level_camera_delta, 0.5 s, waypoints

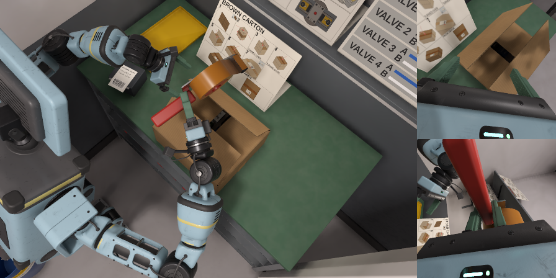R -39 820 454, -29 -33 90, 1 -94 -34, 22. L -54 1027 633, 66 75 -6, -19 8 -98, 110. Base. Camera 2199, 3 93 38, 100 -3 0

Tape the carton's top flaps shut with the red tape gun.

R567455485523512533478 L501503501500502504500 B500500500
